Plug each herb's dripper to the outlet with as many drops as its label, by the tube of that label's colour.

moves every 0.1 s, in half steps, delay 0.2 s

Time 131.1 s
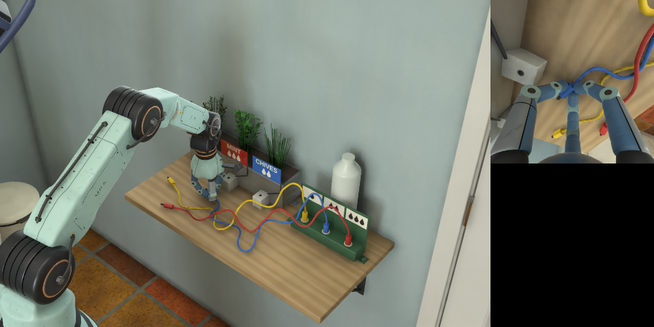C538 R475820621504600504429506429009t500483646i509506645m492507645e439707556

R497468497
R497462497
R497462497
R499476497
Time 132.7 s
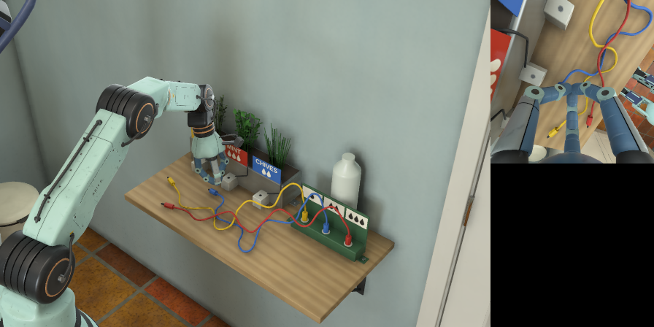C538 R481805618524594475434497425000t500491643i506503643m494503643e433710561

R518490493466466468500m499501503
R518492493468464467500i500501503m500500503
R518492493471464466500t500504501i497499501m503499501
R518494493475466466500i496498500m504498500
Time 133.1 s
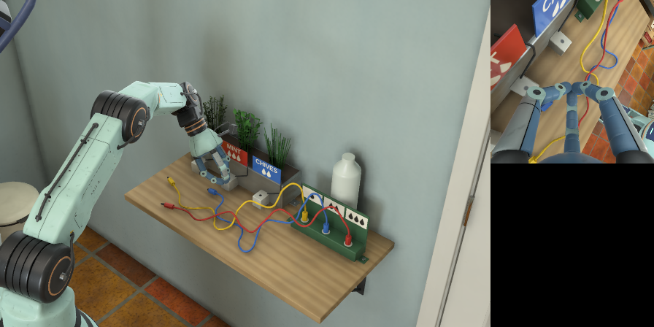C538 R486802616552577462452489413002t500490646i507504646m492504646e428715566

R510498496486478477500t500505500
Rt500504498i495497497m505497497
Rt500505497i493496496m507496496
hold
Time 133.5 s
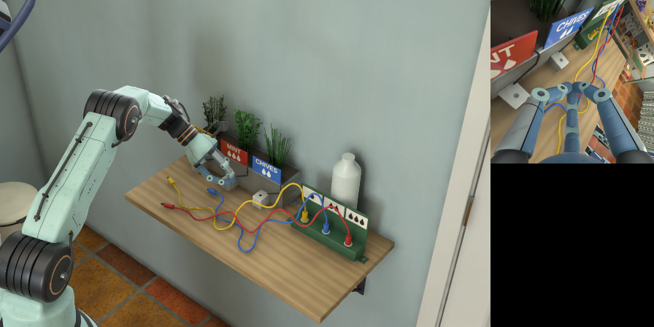C538 R489801615570562464465485408000t500492648i507504648m493504648e425715567

R494504504502504505500t500501499i497498498m503498498
R485508509505512513500t500493499i505503499m495503499
R483510510507518518500t500486499i512507499m488507499
R485510509511520520500t500486500i513508500m487508500
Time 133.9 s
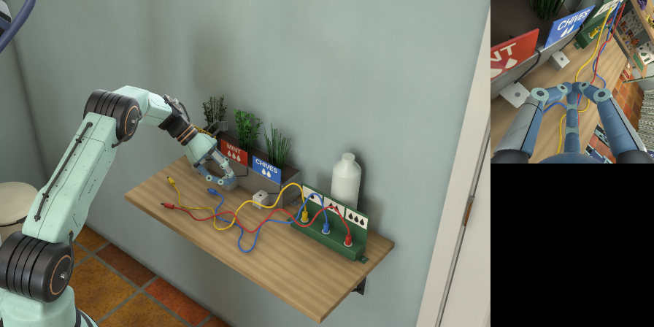C538 R488802615567564463463485408000t500491647i507503647m493504647e425715567

R485510509512522523500
R485510509514526523500
R487512510516526524500t500499500
R486512512518526525500
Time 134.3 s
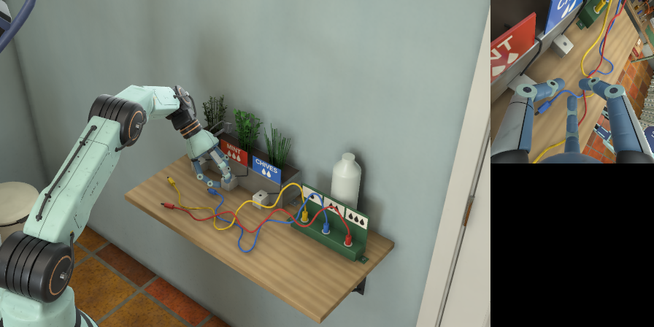C538 R484804617550577459451486414028t500477647i519511647m481511647e427719568

R487514510518526523500
R487516510519524521500
R490514509520524519500
R490514509520526519500
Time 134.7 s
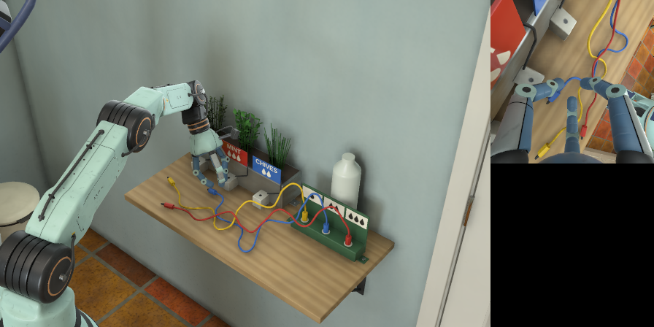C538 R480808620528588463437487423030t500477647i520511647m480512647e431723567

R492514509521524518500
R492516508518520514500
R490516509515514511500
R489518511510510507500
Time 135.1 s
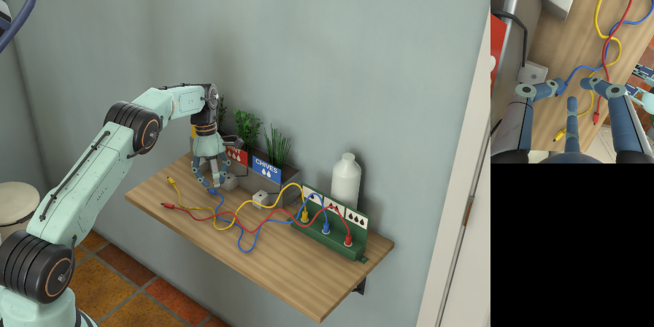C538 R478811622510596473426489434030t500477647i520511647m480512647e436722565

R491512507505506504500
R496506505
hold
hold
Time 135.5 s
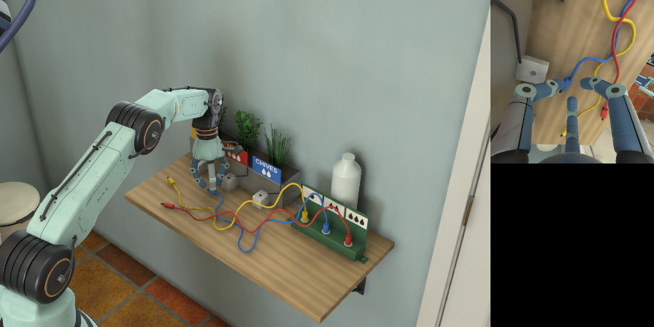C538 R476814624504598479422490438030t500477647i520511647m480512647e437722564

R502500501505512498500
R502502501510528496500
R503502499511538494500
R504500502513542490500
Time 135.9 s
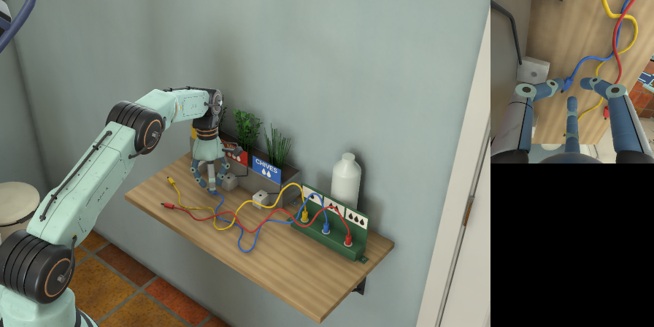C538 R476814624503598482416493446030t500477647i520511647m480512647e437720563

R504502502515548489500
R502502501516552487500
R502502501513552486500
R503500503511552485500
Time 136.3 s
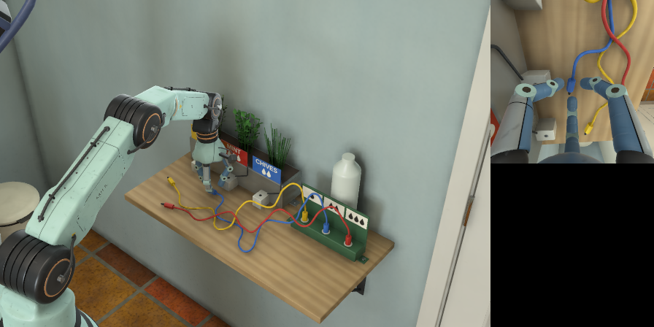C538 R477815625506599489404503474030t500477647i520511647m480512647e438715561

R503502503509550484500
R501502503509548484500
R501502503506542485500
R503502503504534486500
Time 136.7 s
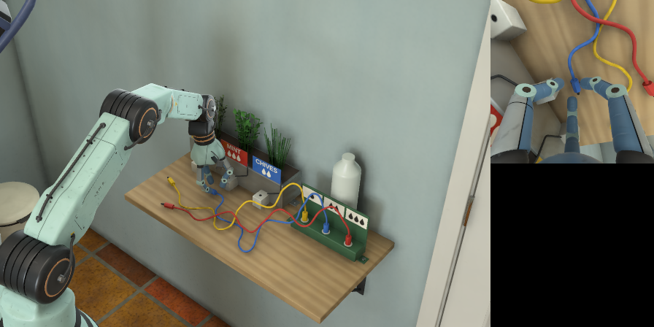C538 R477815625514599493402515513030t500477647i520511647m480512647e436711560

R502512501501520492500
R500518500
R500520500
R500518500
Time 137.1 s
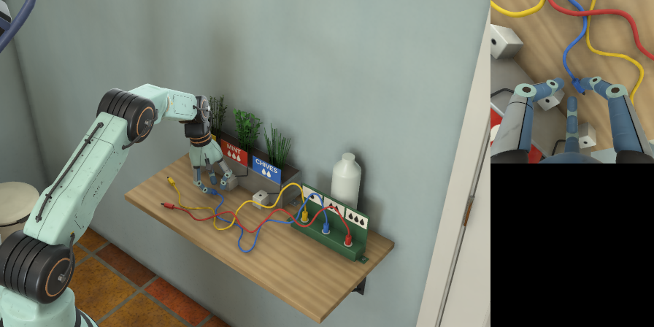C538 R478817626520598492408522533030t500477647i520511647m480512647e434712561

R500514500
R500510500
R500508500
hold
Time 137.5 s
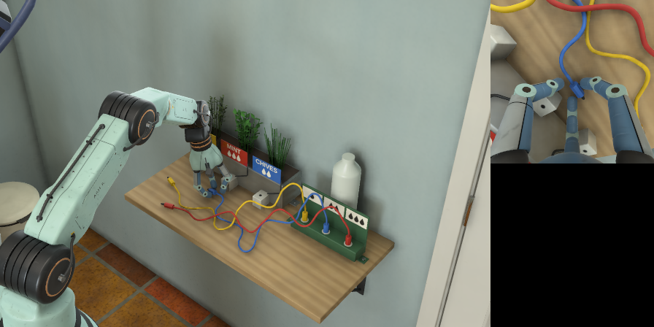C538 R478820626520598492408522533030t500477647i520511647m480512647e435714562

R500506500
Ri500501500
hold
Ri500501500
Rt500505500i495498500m504498500
R501504498
R499502497t500505500m504498500
Rt500505500i496498500m504498500
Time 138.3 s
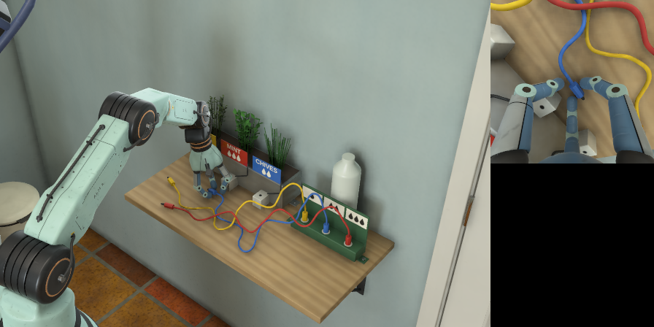C538 R478821626520598492408522533026t500479647i519510647m481510646e435714562

Rt500505500i496498500m504498500
Rt500505500i499500500m500501500
Rt500503498i495498498m504498498
Rt500507497i491495496m509496496
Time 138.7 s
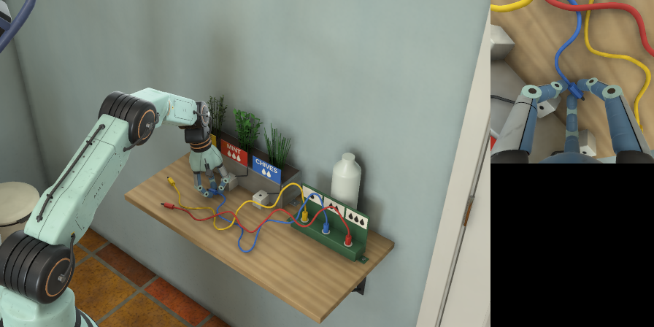C538 R478821625520598492408522533018t500484647i515508647m485508647e435714562

Rt500509496i488493495m512494495
Rt500507497i490494495m509496496
Rt500505498i491495496m506498498
R500498500t500506497i490494495m507498497
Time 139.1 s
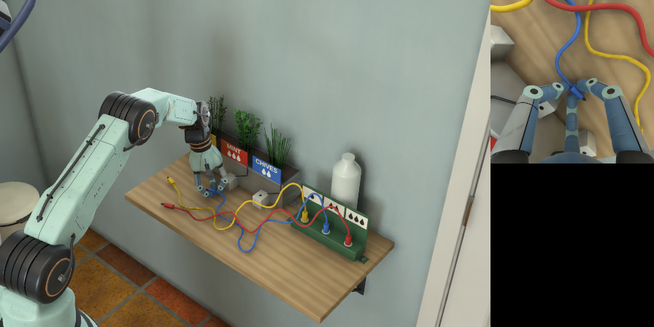C538 R478821625520598492408522533013t500487646i515509647m488505645e435714562

R498494499i489494495m508497497
R498488499i490494495m507498497
R499482497t500504498i492494496m505499498
R497474497
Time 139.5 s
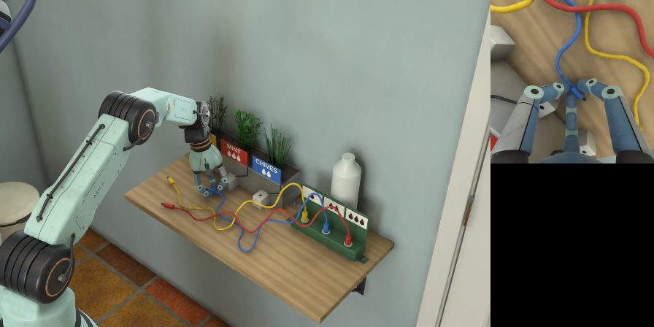C538 R477820625520598492408522533013t500487646i514509647m488505645e434713562

R495466496
R496462494
R496462494
R497476497
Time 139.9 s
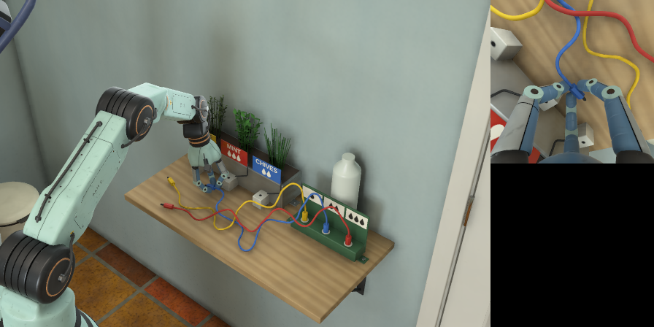C538 R477815625520598492408522533013t500487646i515509647m488505645e434709561

hold
hold
hold
R513490495491500490500t500506497i490494495m507498497
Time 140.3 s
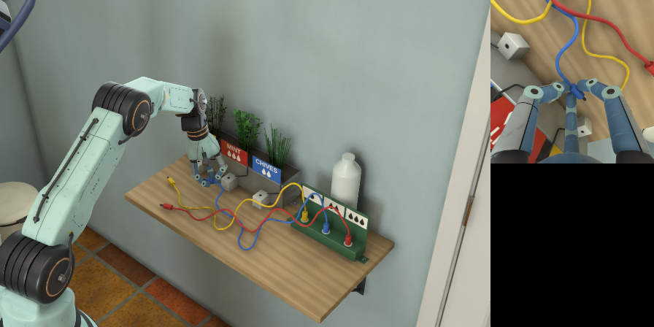C538 R476809624520598492408522533013t500487646i515509647m488505645e433706559

R524482489483500480500t500507497i489493494m508498496
R526480489476496470500i488492494m509497496
R525482491472492464500t500508496i487491493m510496495
R523484492471482461500t500509495i485491492m511496494
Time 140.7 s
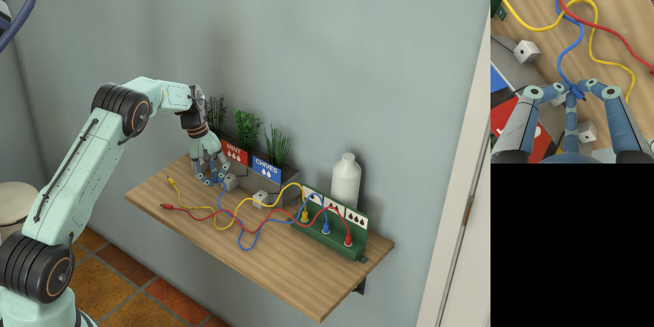C538 R481806622533593482411537528012t500487646i514509647m488504645e431708561

R522486490472472460500t500510495i485490492m512496494
R523488488476468459500
R523490486479466458500t500509496
R523494486480464459500
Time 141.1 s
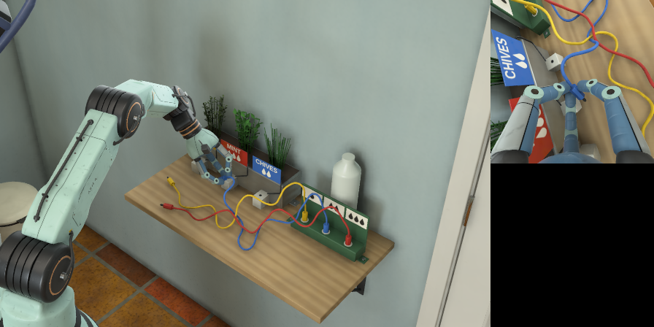C538 R486803619558577473421562506010t500488645i514510647m489503644e427711564

R525496487483464458500
R525498487488466458500
R526500485491464455500
R528502486493464456500
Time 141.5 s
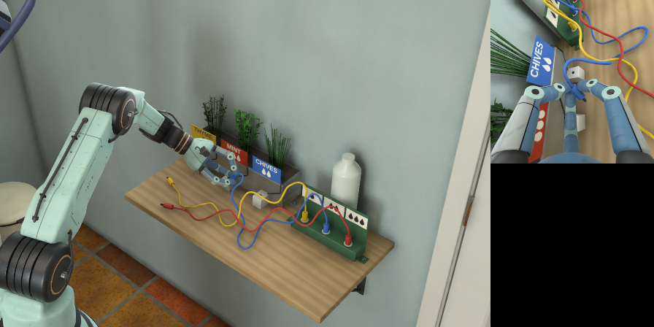C538 R492801616584552483446581478010t500488646i514510647m489502644e424710565

R529504484495464456500
R533504484499460461500
R537506485503456467500
R538508488502456479500
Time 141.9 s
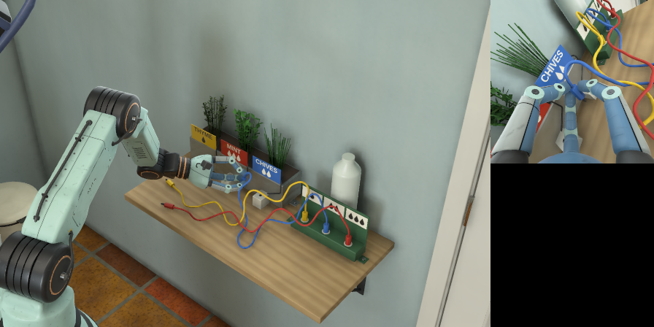C538 R499801613597522506482591464010t500489645i514510647m490502644e426712565

R538510492501460494500
R536512502501468498500
R532516511500480500500
R519512510498490499500
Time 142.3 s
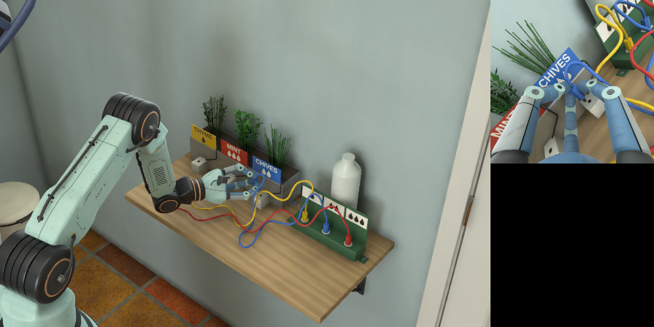C538 R507802612593510535504593464010t500489645i514510647m490502644e437714561

hold
hold
hold
R498506499
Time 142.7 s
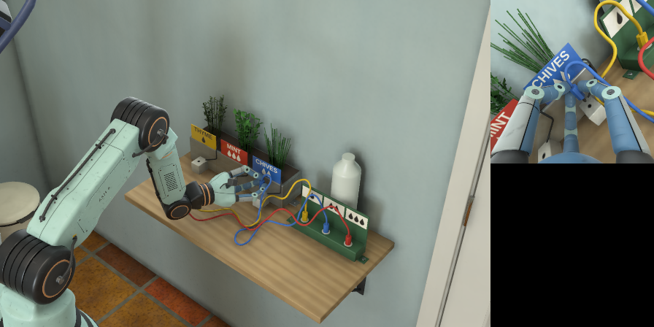C538 R510804614590510542506593463010t500489645i514510647m490502644e441716560

R496512498499498497500
R494514499498498495500
R494514499498500495500
R499512502
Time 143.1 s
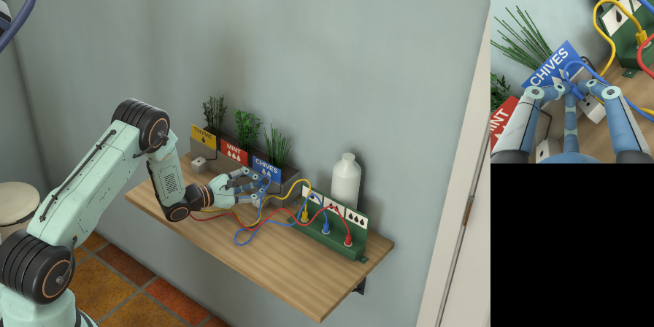C538 R509806613590509542508593463010t500489646i514510647m490502644e441717560

R505510504
R505508504
R503506503
R501506503
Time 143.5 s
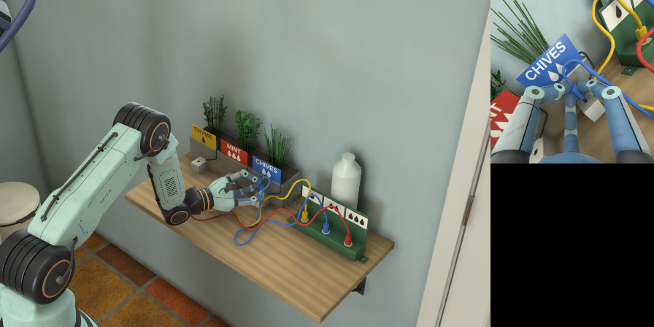C538 R509808614590508542509592462010t500489646i514510647m490502644e442721561

R501510503
R500512500
R501514498
hold
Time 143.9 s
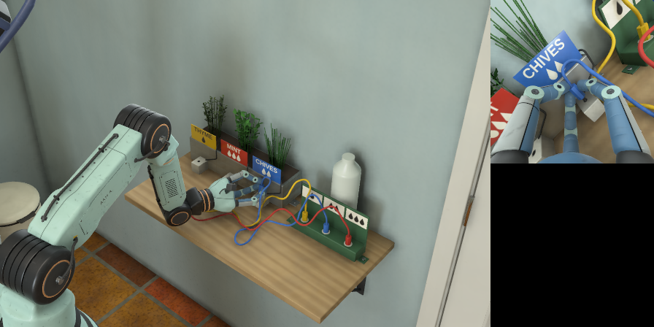C538 R510809615590508542510592463010t500487646i515508647m490501644e442722562

hold
R498510499497500501500
hold
hold
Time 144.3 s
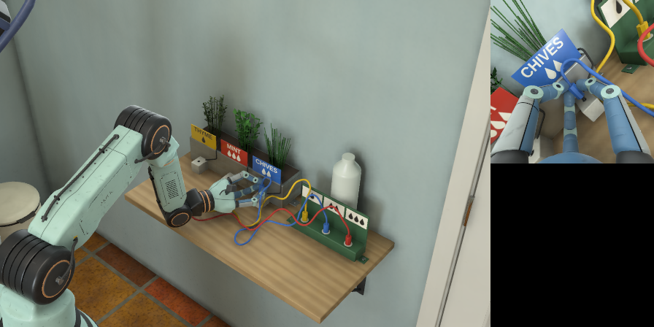C538 R510810614590507542510592463011t500486647i515507647m490500644e442723562

R500508496
R498506495
R496508494
hold
